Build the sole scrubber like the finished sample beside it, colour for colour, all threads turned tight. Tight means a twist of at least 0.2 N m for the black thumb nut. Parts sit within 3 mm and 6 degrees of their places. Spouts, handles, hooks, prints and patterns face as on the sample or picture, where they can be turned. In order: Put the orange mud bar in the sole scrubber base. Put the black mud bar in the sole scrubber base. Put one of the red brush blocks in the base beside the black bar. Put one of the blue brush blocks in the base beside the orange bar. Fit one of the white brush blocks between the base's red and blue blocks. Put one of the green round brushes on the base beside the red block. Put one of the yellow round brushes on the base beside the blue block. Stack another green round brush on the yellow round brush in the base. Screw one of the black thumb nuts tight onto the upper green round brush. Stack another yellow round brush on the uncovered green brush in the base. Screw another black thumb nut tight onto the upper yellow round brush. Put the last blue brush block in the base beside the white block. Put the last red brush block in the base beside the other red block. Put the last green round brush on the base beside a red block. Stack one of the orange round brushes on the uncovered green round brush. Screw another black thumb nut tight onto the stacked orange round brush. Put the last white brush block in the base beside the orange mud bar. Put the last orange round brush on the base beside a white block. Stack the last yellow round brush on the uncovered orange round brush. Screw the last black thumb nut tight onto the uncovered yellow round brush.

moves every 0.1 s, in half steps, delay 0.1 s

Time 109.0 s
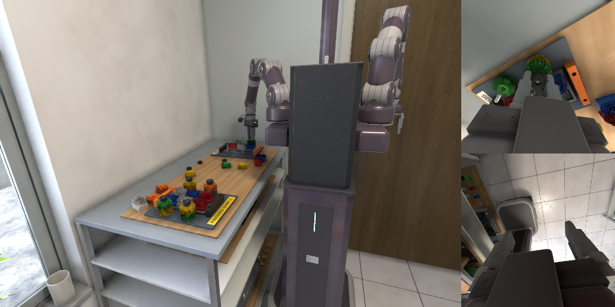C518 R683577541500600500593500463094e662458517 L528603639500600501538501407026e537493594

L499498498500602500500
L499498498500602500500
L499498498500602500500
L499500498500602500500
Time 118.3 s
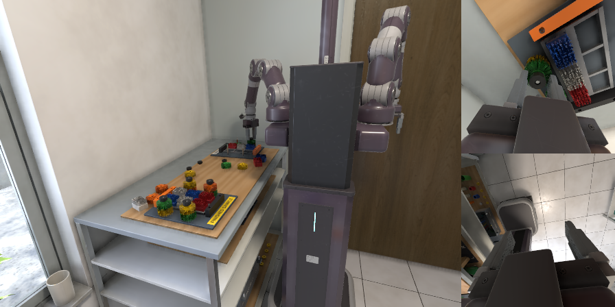C518 R683577541500600500593500463094e662458517 L527603639500600501413500451038e537493594

L499498498500418500500
L501498498500402500500
L501498498500398500500
L501498498500398500500
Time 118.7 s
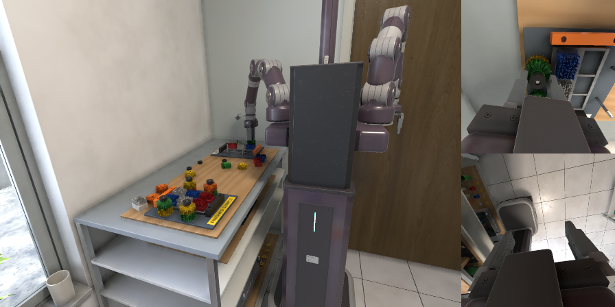C518 R683577541500600500593500463094e662458517 L527603639500600501466501406038e537494594

L499498498500400500500
L499498498500400500500
L499498498500398500500
L501498498500398500500
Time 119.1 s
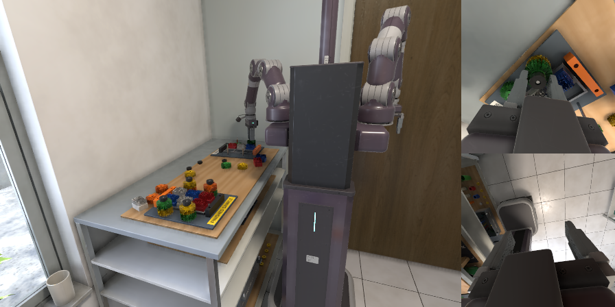C518 R683577541500600500593500463094e662458517 L527603639500600501533501406038e537494594

L501498498500398500500
L501498498500398500500
L499498498500398500500
L499498498499400498500
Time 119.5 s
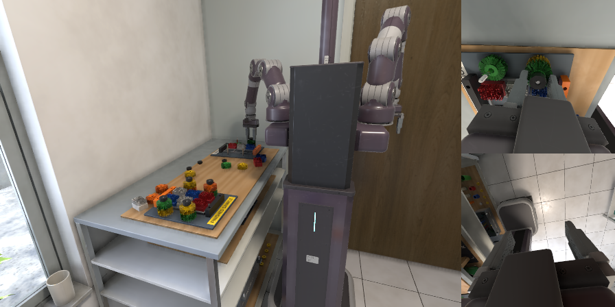C518 R683577541500600500593500463094e662458517 L527603639500600501594500466038e537494594

Re499500498 L499498498499400498500e498496507
L499498498500398500500
L499498498500398500500
L501496498500398500500
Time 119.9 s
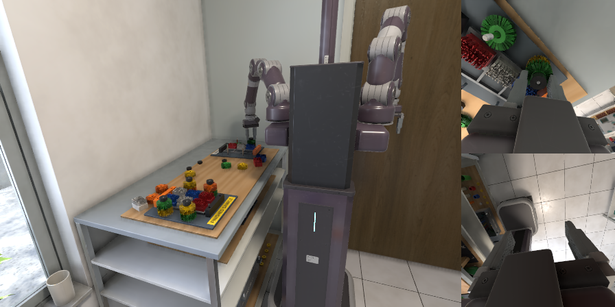C518 R683577541500600500593500463094e662458517 L527603639501600500595499533038e536493594

L501496498500398500500
L501498498500398500500
L499498498500400500500
L500498500500400500500
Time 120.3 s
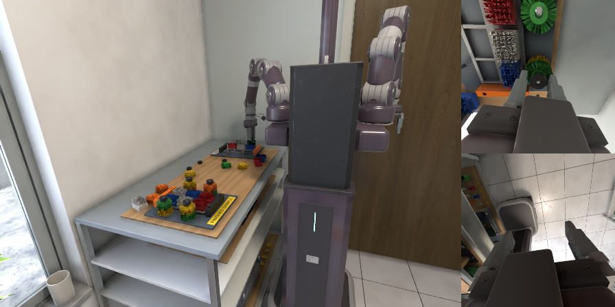C518 R683577541500600500593500463094e662458517 L527603639501600500535499594038e536493594

L499498498500398500500
L499498498500398500500
L499496498500406500500
L501498498500442500500
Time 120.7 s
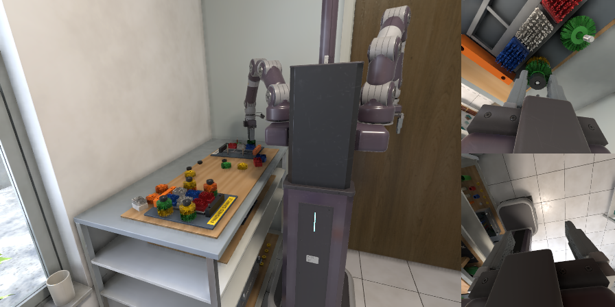C518 R683577541500600500593500463094e662458517 L527603639501600500469500595038e536493594

L501498498500480500500
hold
L499498498500500500462
hold
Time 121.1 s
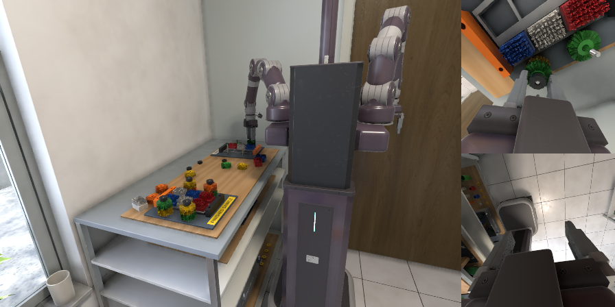C518 R683577541500600500593500463094e662458517 L527603639501600500453500588032e536493594

hold
hold
L499498498500508500500
L499498498500544500500
L499498498500582500500
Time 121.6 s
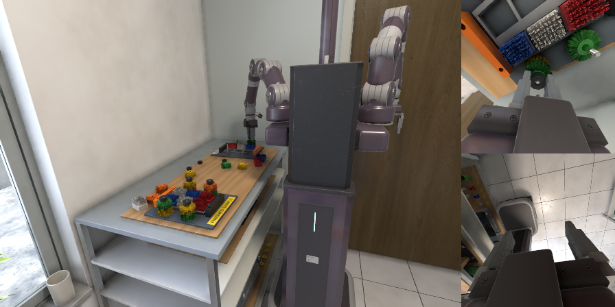C518 R683577541500600500593500463094e662458517 L527603639501600500455500589028e536493594

L499498498502600499500
L499498498502602499500
L501498498502602499500
L501500498502602499500
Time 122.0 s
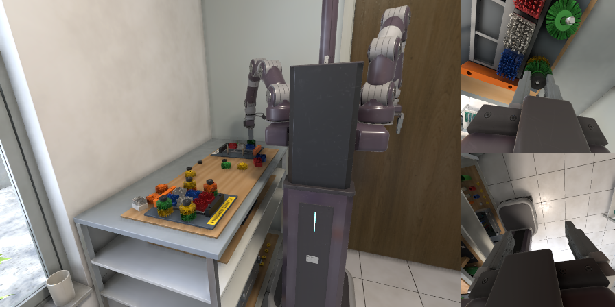C518 R683577541500600500593500463094e662458517 L527603639500600500523500597028e537493594

L501500498502602499500
L499500496501594498500
L499500496501558498500
hold
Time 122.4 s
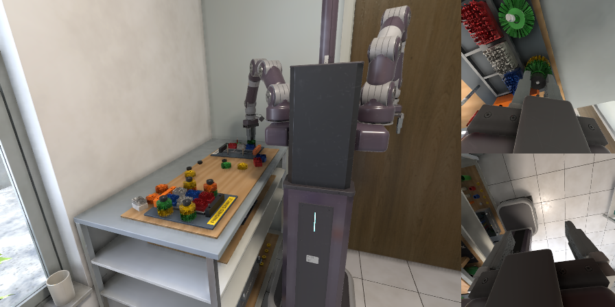C518 R683577541500600500593500463094e662458517 L527603639500600500584500555028e537493594

hold
L499500496501500498500
hold
hold
L501500496501542498500
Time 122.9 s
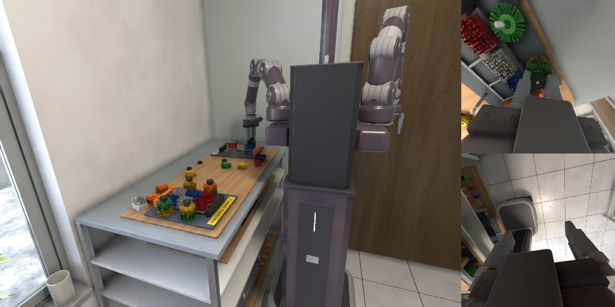C518 R684577541500600500593500463094e662458517 L527603639500600500588500547028e537493594

L501500496501586498500
L501500496501600498500
L501500496499602498500
L501500496499602498500
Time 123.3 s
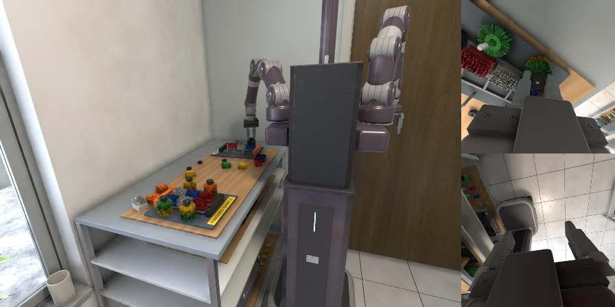C518 R683577541500600500593500463094e662458517 L527603639500600500600500497028e537493594

L501500496499602498500
L501500496499602498500
L501500496499596498500
L501500496499560498500
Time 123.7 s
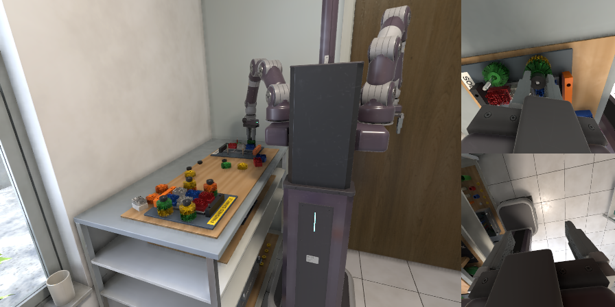C518 R683577541500600500593500463094e662458517 L528603639499600501569501427028e537493594

hold
hold
hold
L501500496498546499500
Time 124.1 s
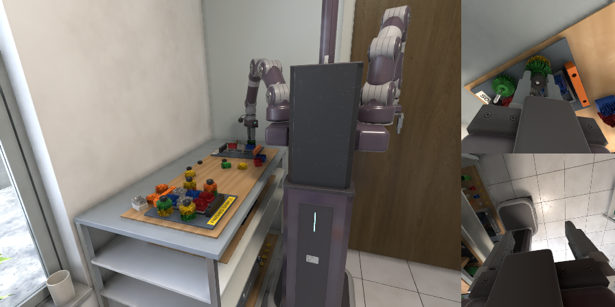C518 R683577541500600500593500463094e662458517 L528603639500600501548501412028e537493594

L501500496498590501500
L501500496500604500500
L503500495499604498500
L502500493499608498500
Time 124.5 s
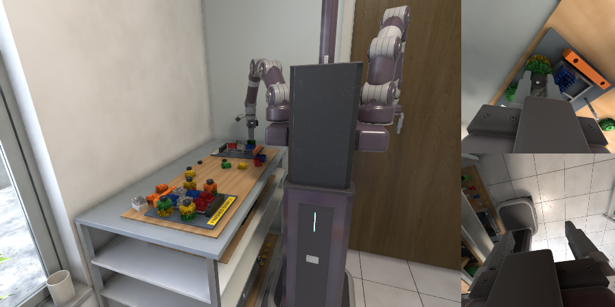C518 R683577541500600500593500463094e662458517 L527603639500600500499500400026e537493594

L502500493500610500500
L502500493500610500500
L502500493500606500500
L500500494500570500500
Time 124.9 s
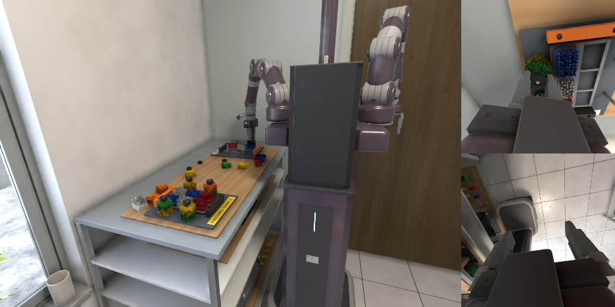C518 R683577541500600500593500463094e662458517 L528603639500600501430501428029e537493594

hold
hold
hold
L501500496500506500510
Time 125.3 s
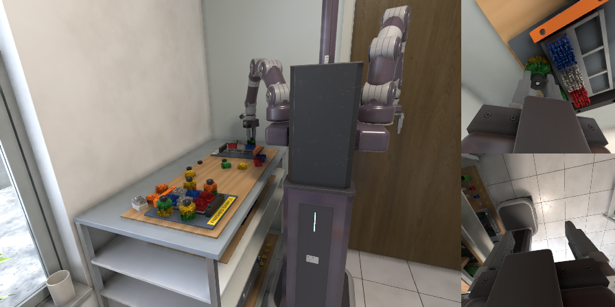C518 R683577541500600500593500463094e662458517 L528603638500600501413501451028e537493594

L501500496500504500508
L499496498500502500500
hold
hold
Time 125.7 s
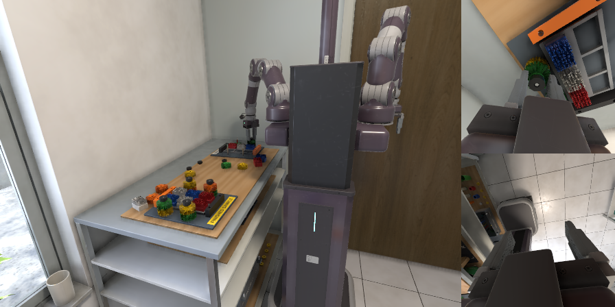C518 R683577541500600500593500463094e662458517 L528603638500600501412500453036e537493594

hold
L499466496
L493436489500496500500
L474428468500486500500
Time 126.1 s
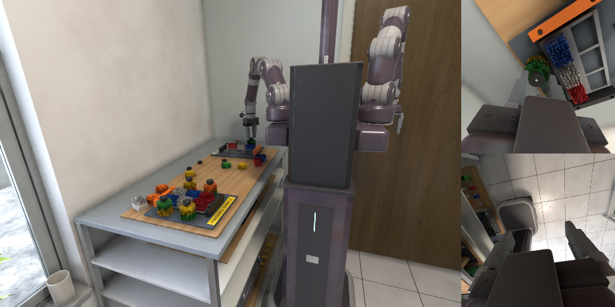C518 R683577541500600500593500463094e662458517 L527598638500600501412500452036e537491593

L454436444500474500500
L441456427500466500500
L435476421498464499534
L432488419498462499500
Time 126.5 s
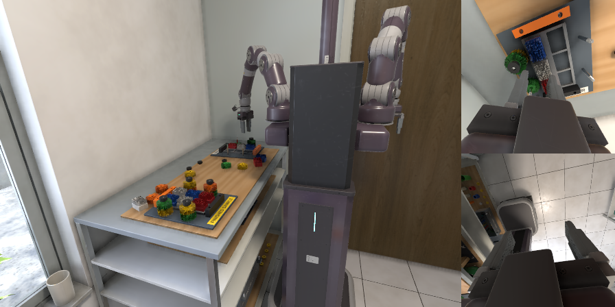C518 R683577541500600500593500463094e662458517 L517587625500600501423501436041e533478583

L433494417498462501500
L433498417498462501500
L433498417498462501500
L433498417499462502500
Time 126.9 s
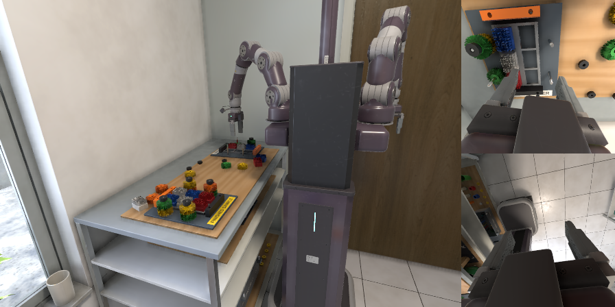C518 R683577541500600500593500463094e662458517 L502586608501600501445501417070e524474573

L432498417499462502500
L431500415498462501500
L433500417498462501500
L433500417498462501500
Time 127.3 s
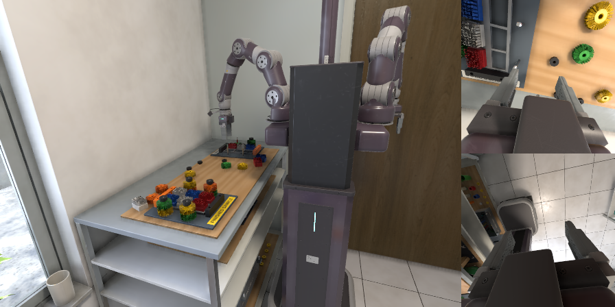C518 R683577541500600500593500463094e662458517 L487586590501600501471501404070e516472563

L433500417498462501500
L432498417497462503500
L432498419497462503500
L434500419498462501500
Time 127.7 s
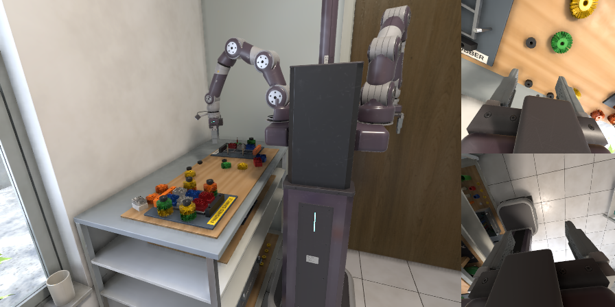C518 R683577541500600500593500463094e662458517 L472586572500600501499501400070e507472553

L433500417498462501500
L432502417499462502500
L434506419499462502500
L435518421498462501500
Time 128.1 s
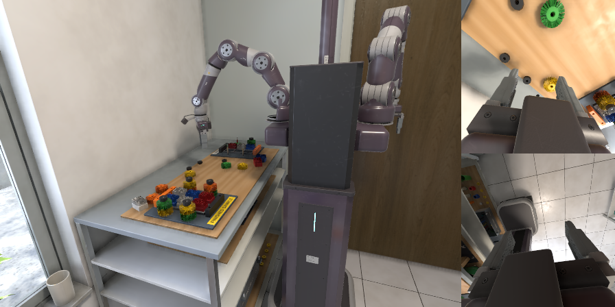C518 R683577541500600500593500463094e662458517 L457587554500600501528501404070e499475543

L437534422498464501500
L444556432499470502500
L458574447499476502500
L477574469499486502500
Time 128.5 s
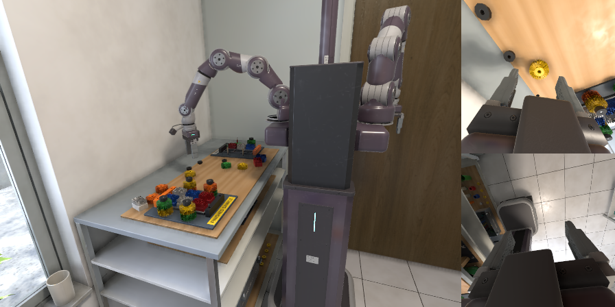C518 R683577541500600500593500463094e662458517 L444596539501600501550500413070e489484534

L490560486499494502500
L498532494
hold
hold
